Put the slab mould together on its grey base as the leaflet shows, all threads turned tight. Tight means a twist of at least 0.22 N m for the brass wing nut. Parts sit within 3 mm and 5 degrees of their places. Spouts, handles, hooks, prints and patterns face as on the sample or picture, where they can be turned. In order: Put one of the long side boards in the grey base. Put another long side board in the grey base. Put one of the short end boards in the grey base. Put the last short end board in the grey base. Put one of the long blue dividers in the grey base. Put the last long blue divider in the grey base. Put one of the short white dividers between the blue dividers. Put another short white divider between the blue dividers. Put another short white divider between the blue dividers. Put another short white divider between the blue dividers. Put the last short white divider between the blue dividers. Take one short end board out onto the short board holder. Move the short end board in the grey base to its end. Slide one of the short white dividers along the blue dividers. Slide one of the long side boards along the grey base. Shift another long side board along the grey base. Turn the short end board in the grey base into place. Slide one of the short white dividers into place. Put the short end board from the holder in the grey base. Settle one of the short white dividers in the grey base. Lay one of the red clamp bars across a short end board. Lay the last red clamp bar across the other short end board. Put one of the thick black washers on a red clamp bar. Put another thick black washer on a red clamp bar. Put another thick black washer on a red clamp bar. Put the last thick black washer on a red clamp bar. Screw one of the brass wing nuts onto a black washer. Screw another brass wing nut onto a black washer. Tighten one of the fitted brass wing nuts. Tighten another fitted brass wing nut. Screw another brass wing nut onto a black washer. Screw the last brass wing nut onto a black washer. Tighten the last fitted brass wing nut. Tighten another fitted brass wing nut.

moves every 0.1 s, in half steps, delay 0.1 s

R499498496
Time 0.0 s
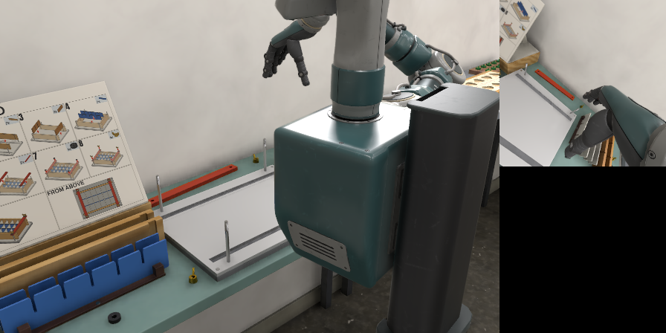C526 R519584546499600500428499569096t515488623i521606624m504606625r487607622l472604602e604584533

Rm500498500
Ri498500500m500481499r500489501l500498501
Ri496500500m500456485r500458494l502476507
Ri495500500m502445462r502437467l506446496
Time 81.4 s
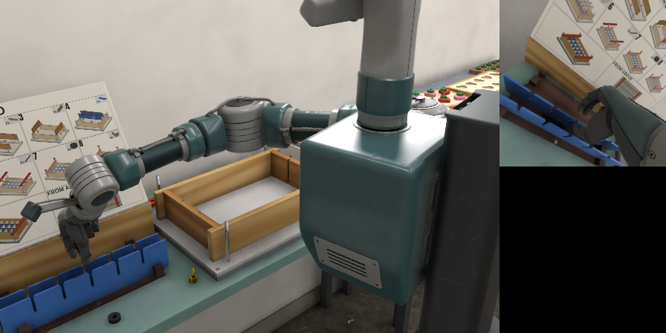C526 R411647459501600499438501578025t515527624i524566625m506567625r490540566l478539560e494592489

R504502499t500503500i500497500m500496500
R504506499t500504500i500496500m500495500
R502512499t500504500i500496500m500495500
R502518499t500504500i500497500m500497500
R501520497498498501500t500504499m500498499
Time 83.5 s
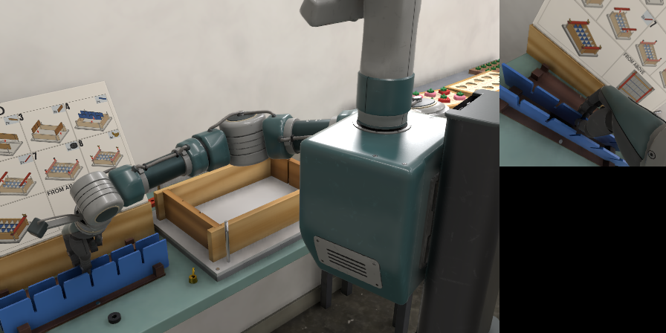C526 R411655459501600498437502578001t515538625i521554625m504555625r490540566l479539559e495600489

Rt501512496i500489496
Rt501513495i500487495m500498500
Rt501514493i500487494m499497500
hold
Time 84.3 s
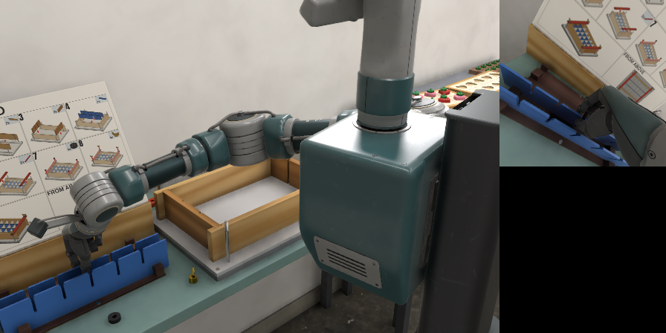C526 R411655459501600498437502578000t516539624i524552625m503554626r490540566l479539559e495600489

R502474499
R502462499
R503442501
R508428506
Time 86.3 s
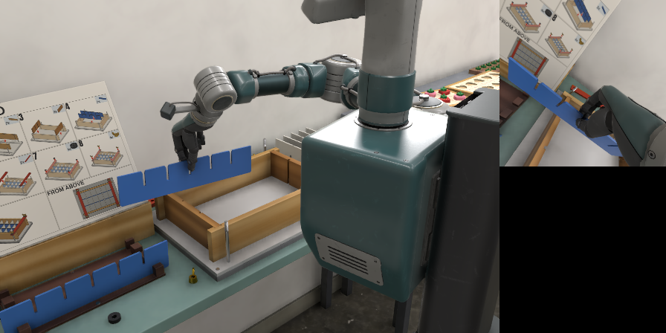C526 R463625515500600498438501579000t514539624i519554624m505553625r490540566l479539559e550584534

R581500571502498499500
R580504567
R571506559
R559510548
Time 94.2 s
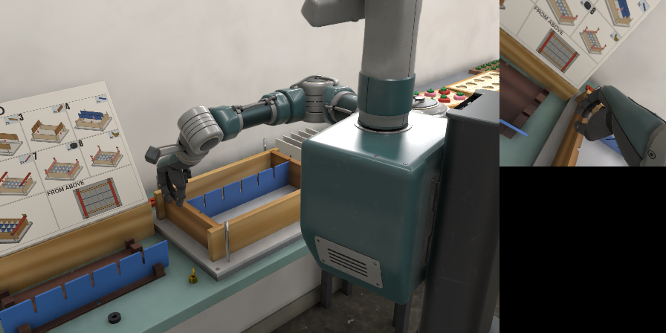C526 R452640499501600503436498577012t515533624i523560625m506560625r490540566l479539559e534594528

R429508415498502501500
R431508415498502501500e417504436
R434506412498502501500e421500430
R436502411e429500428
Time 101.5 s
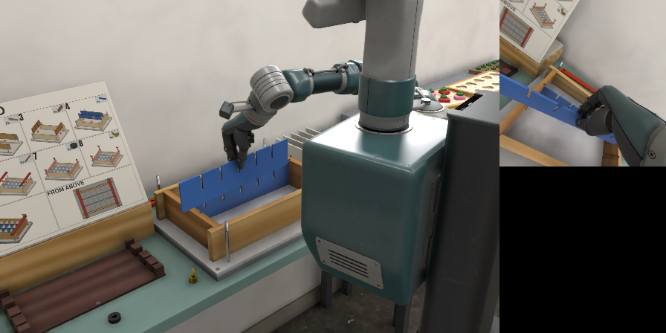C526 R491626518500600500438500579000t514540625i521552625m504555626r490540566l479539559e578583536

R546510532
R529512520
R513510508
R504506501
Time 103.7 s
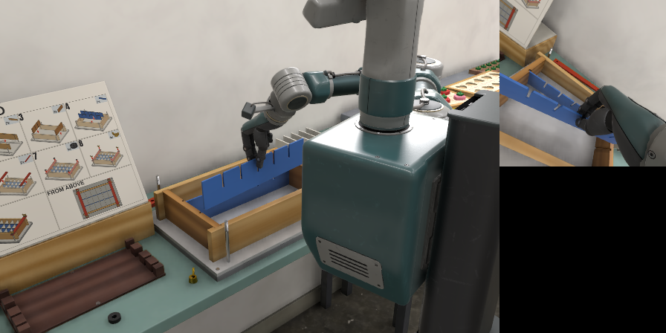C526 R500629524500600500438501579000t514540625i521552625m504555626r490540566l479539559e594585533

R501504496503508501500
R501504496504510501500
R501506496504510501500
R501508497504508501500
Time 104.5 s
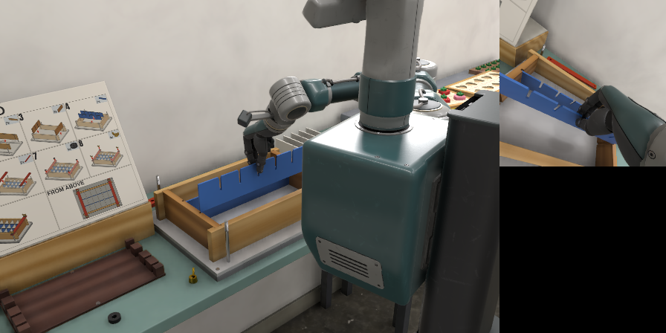C526 R500632524499600503446497584000t514540625i521552625m504555626r490540566l479539559e591587534

R499508496
R499508498
R502508499
R501506497
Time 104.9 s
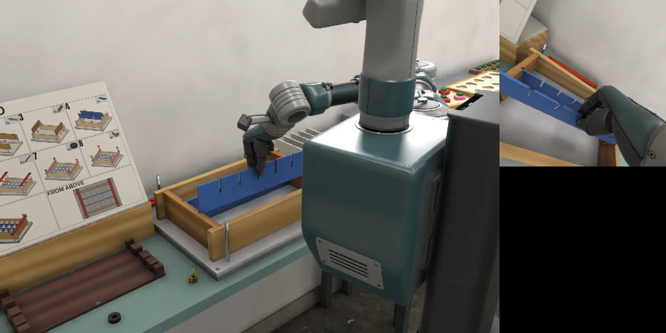C526 R500634524499600503446497584000t514540625i521552625m504555626r490540566l479539559e591588534

R501504496
hold
hold
hold
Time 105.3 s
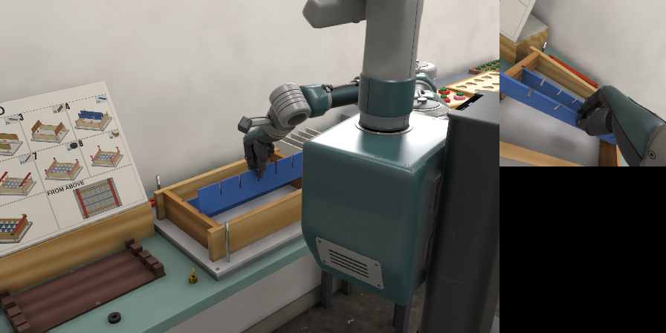C526 R500635524499600503446497584000t514540625i521552625m504555626r490540566l479539559e591588534

R499504498
R499512498502502499500
R499522496
R501530496502500499500
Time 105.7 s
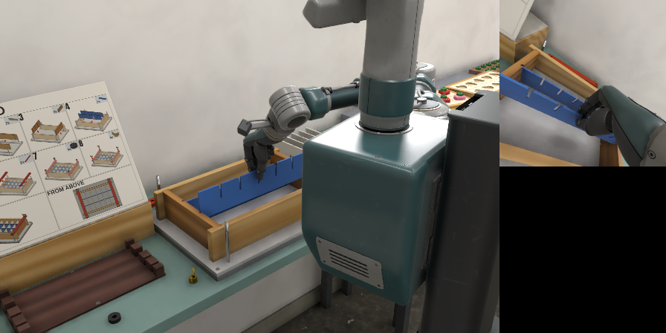C526 R500637524499600503447497585000t514540625i521552625m504555626r490540566l479539559e591589534

R501536497
R501538497
R499536496
R499532496
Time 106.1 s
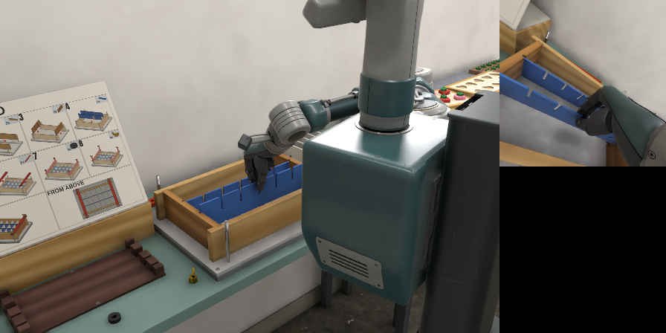C526 R500646524499600504447496585000t514540625i521552625m504555626r490540566l479539559e591592534

R499524498
R499516498
R501508497
R501504497
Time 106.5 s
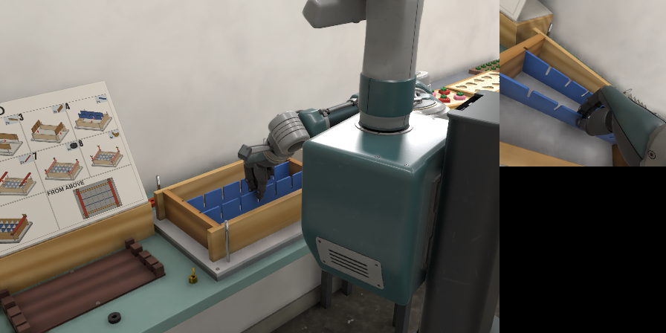C526 R500651524499600504447496585000t514540625i521552625m504555626r490540566l479539559e590594534

hold
hold
Rt499501499i500500499m500500499
R499500496t501500500i500499500m500499500
Rt500499500i500501500m500501500
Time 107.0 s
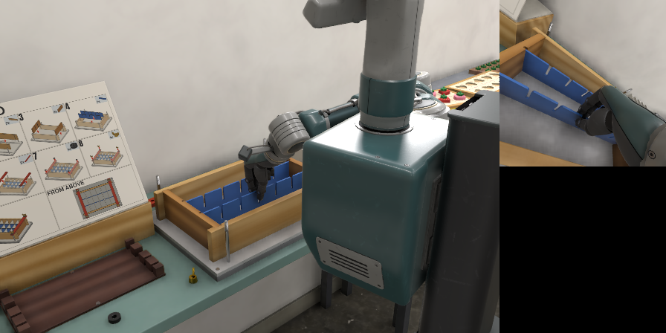C526 R500651524499600504447496585000t514539625i521553625m504555626r490540566l479539559e590594534

R499498498t500499500i500501500m500502500
R501496497t500499500i500502500m500503500
R501490497t500498500i499503500m499503500e502486499
R501478497t500495500i500506500m501504500e506484500
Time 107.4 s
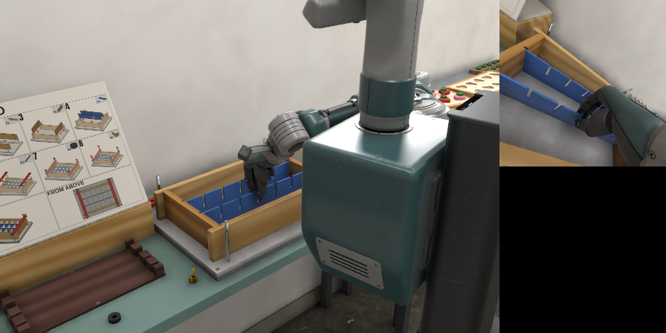C526 R500651524499600504447496585004t514537625i521555625m504557626r490540566l479539559e590594534

R500466500i501505500m502503499
R507458508500504500500t501497499i502503500m502501499
R515456520500510500500i502501500m502500499
R527462538500518500500t501500500
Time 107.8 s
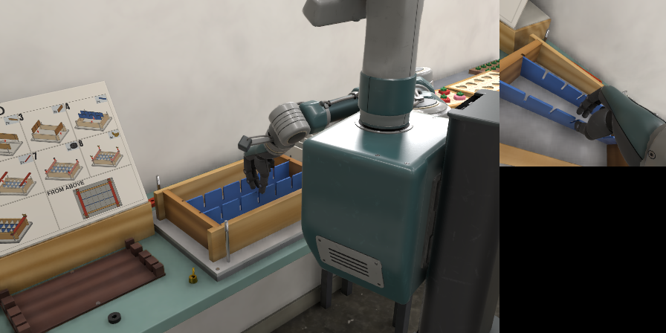C526 R501644525499600504448496585013t514533625i522560625m505561626r490540566l479539559e591591534

R536472556500524500500
R546486572498530501500
R554498584499536503500
R557504589501538502500
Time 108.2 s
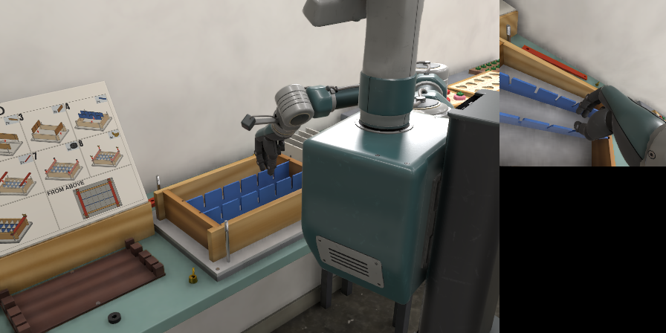C526 R508638537499600503463497593013t515533625i523560625m506561625r490540566l479539559e599588531

R557504589500538500500
R555504589500540500500
R557504589500540500500e518492492
R557504589500540500500
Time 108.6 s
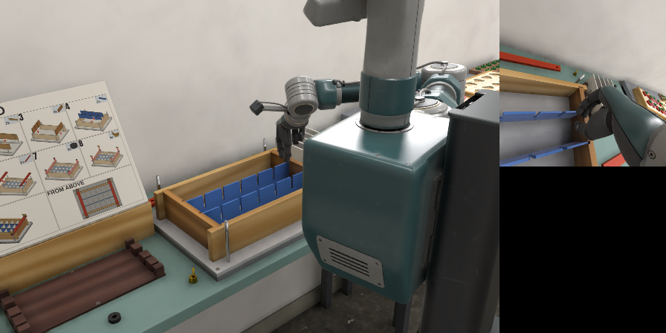C526 R521639558499600502492498600013t515533625i523560625m506561625r490540566l479539559e607588528

R557504589500540500500
R557506587500540500500
R557504587500542500500
R557502589500544500500
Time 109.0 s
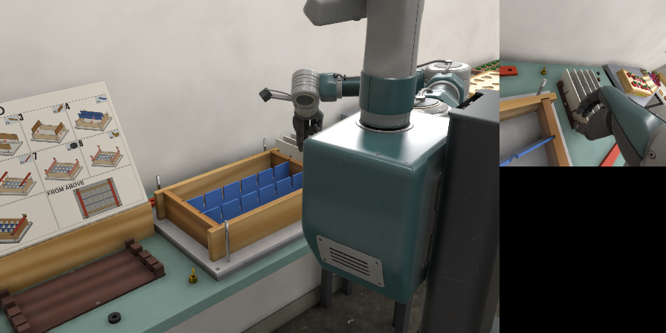C526 R533641578499600501522499598013t515533625i523560625m506561625r490540566l479539559e608587527

R557504589500544500500
R559504586500546500500e471500513
R558502584502546499500e461498516
R552504578502542499500
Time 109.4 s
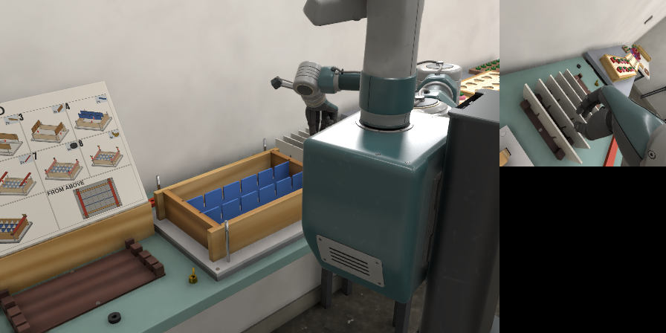C526 R546642598499600500553501585013t515533625i523560625m506561625r490540566l479539559e603588530

R546510567500536500500
R537512551500528500500
R525510534502520499500
R512508517502512499500
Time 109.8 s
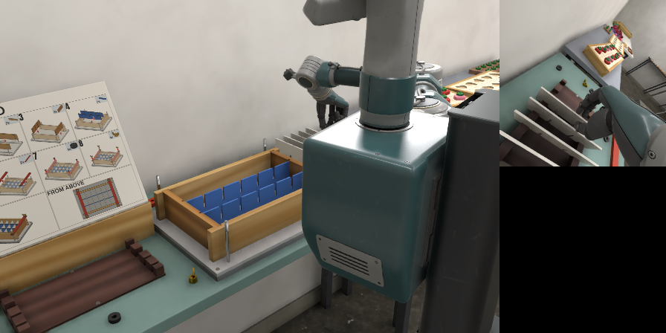C526 R557644613499600499574502567013t515533625i523560625m506561625r490540566l479539559e594589533

R504506505
hold
hold
hold
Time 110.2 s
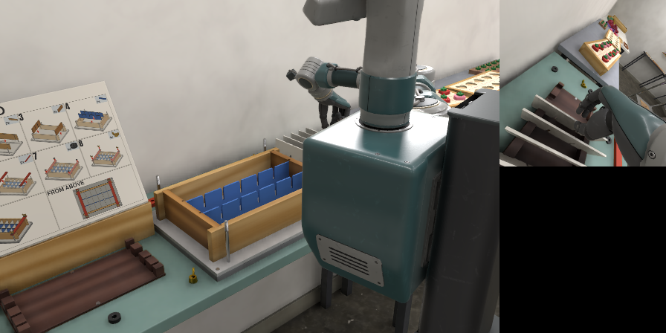C526 R558646616499600500578501563013t515533625i523560625m506561625r490540566l479539559e591590534

R501502497
R501506497
R501512496
R501518496
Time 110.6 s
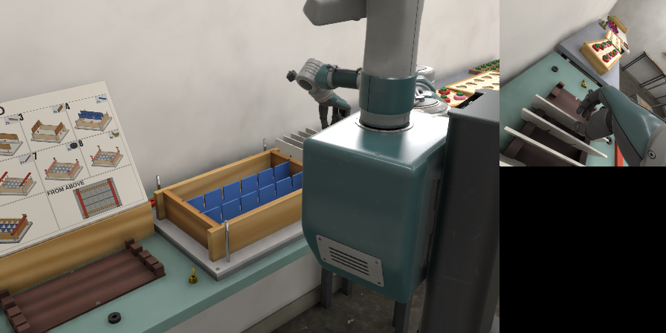C526 R558647616499600500578501563013t515533625i523560625m506561625r490540566l479539559e591590534

R501520496
R501520497
R501520497
R501520497
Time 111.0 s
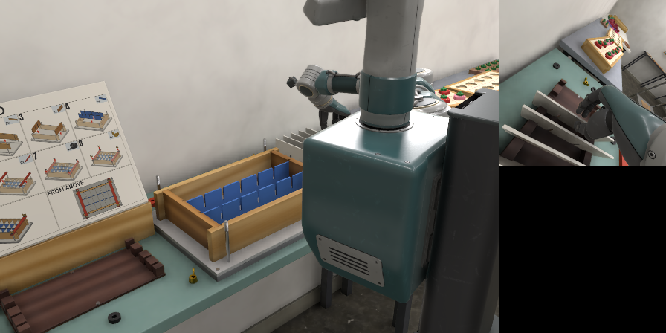C526 R559652616499600500578501563013t515533625i523560625m506561625r490540566l479539559e591592534

R501514496
R501508496
hold
hold
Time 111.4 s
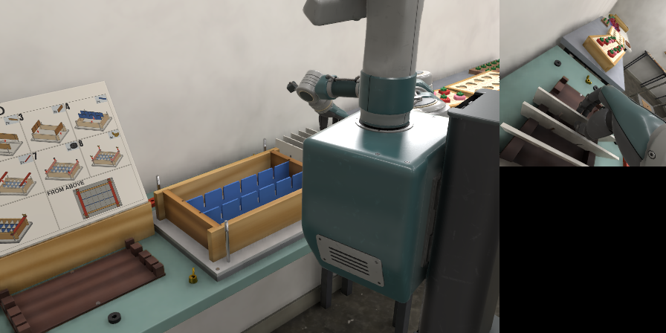C526 R559655616499600500578501563013t515533625i523560625m506561625r490540566l479539559e590593534

hold
Rt501508499i498492499m498494500
hold
Ri498493499m498495500
Rt500504499i499496499
Rt500507499i499494498
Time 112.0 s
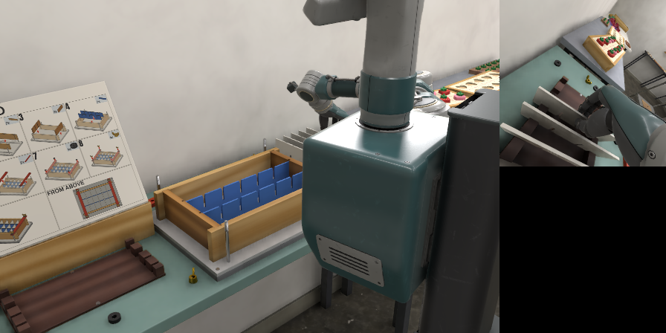C526 R559655616499600500578501563002t516538624i521554625m504555625r490540566l479539559e590593534

Rt500510498i499492498
Rt500512497i499490497m500499500
Rt500514496i499489496m500498500
Rt501515494i499488494m500497499
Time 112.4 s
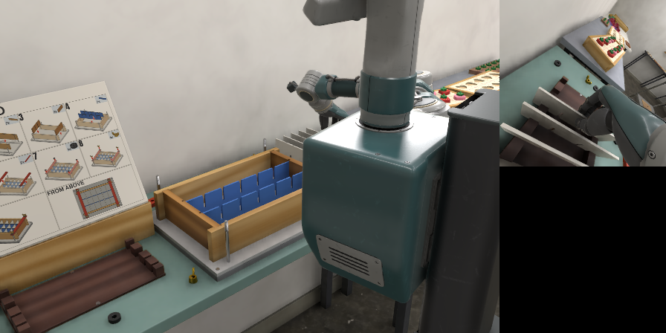C526 R559655616499600500578501563000t515539625i521554625m504555626r490540566l479539559e590593534

Rt501516493i499489495m501496499
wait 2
R501494497t499502499i501498499m499500499
R499486498t499504499i502496498m499500498
R499474496t500506498i502494497m498499497
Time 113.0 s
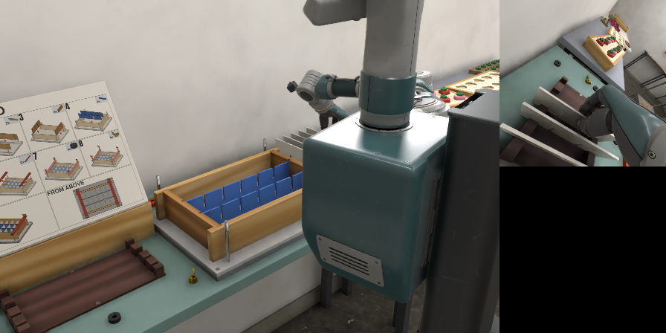C526 R559655616499600500578501563001t515539624i521554625m504555626r490540566l479539559e590593534

R501462496t500508497i501492496
R501444496t500511496i499491496m500498499
R499430496t500513496i497490496m502498501
R493424490e501470502
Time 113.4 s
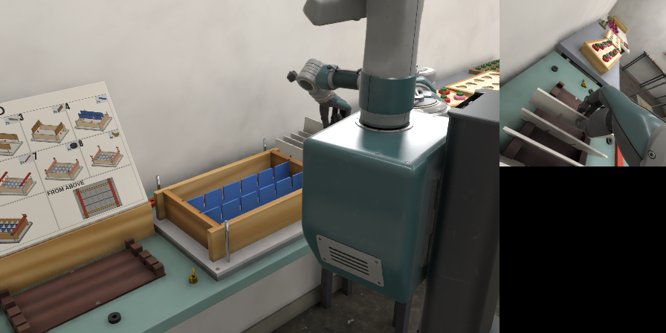C526 R559645616499600500578501563000t515539624i523552624m503556624r490540566l479539559e592591533

R483424480t499505499i497500501m502498501e497472503
R470430465500502500500t501507498i497500501m501496500
R458444453t501510497i498499500m500495499
R443458440t502512496i499495498m499494498
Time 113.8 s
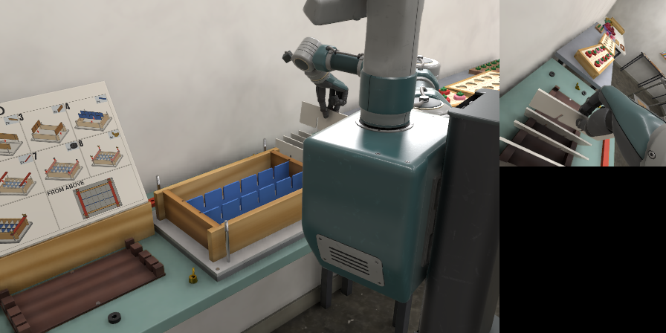C526 R554630611499600500578501562001t514539625i519555626m505555626r490540566l479539559e592585533

R434470431t503513495i502494497m499495497
R428474426t503514494i502493497m499495496
R428476424
R428476424
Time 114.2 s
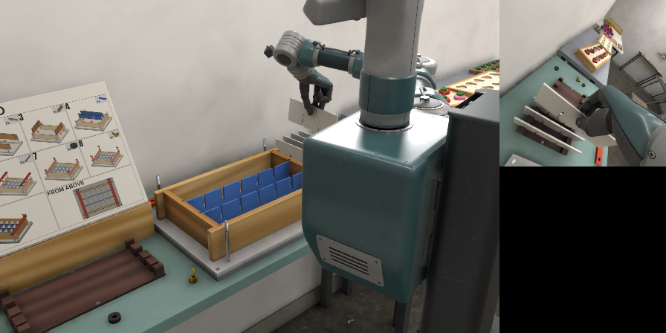C526 R540623596499600500578501562000t515540624i521555625m503554625r490540566l479539559e590584534

R428478424
R427482422
R429488422e463434501
R437494419e460436500
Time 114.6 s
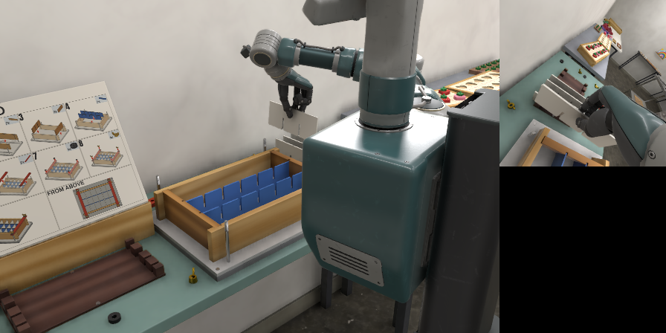C526 R524620580499600500578501562000t515540624i521555625m503554625r490540566l479539559e583582535

R440502416e460460500
R439512414e454472500
R439518414e451478499
R441516414e444478497
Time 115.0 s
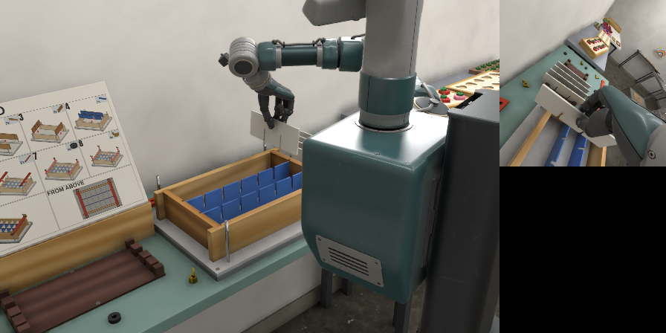C526 R510621562499600500578501562000t515540624i521555625m503554625r490540566l479539559e574571535

R441514414e436464491
R439512414e429450482
R437508415e425444475
R437504415e418444467
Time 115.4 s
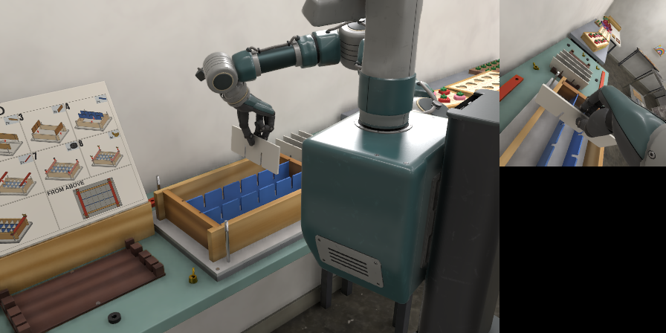C526 R497625544499600500578501562000t515540624i521555625m503554625r490540566l479539559e560563533

R436502417e418456465
R436500417e422474466
R437502419e422476460
R444504430e431482461
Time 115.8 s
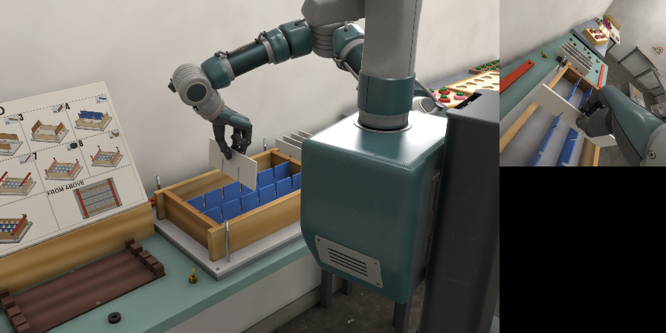C526 R483625526499600500578501562000t515540624i521555625m503554625r490540566l479539559e542553525

R454506441
R468510458
R481510472
R491508484
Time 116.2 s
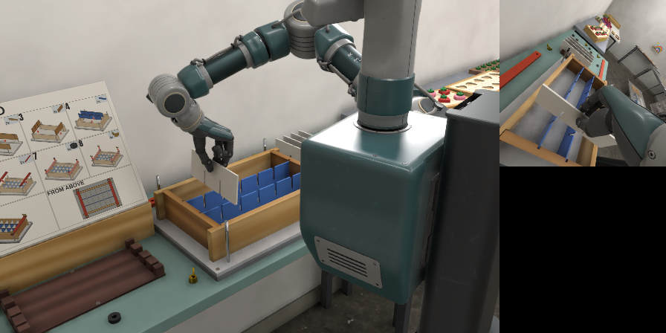C526 R474627515499600500578501562000t515540624i521555625m503554625r490540566l479539559e529552519

R498506492
R499504496
hold
hold
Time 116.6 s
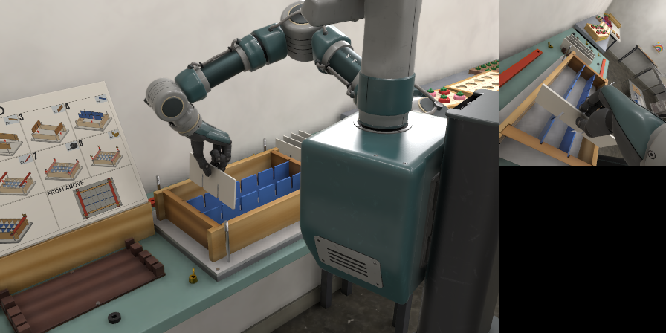C526 R473629514499600499578501562000t515540624i521555625m503554625r490540566l479539559e528553518

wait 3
R501500496502498499500
R499502496506496498500
R499504496507494496500
R498504494506494494500
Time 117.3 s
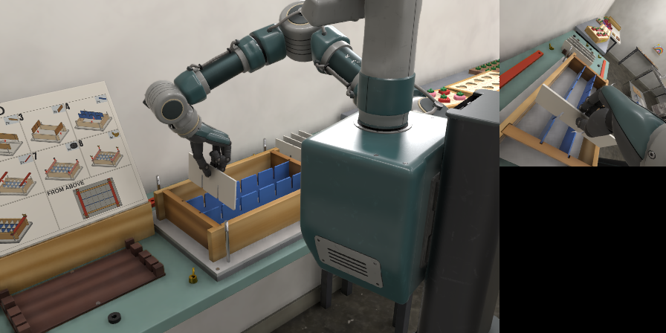C526 R473629514500600502577499564000t515540624i521555625m503554625r490540566l479539559e527553518

R498504494507494496500
R498506494507494496500
R498506494507494496500
R499504496507496496500
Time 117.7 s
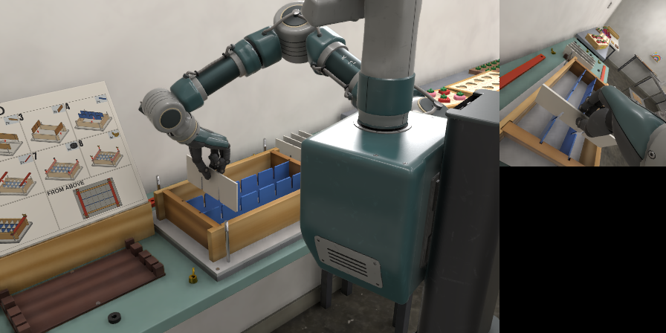C526 R473631513503600507574493567000t515540624i521555625m503554625r490540566l479539559e524553516

R499504496507496496500
R499506496505496496500
R501508496
R501510497
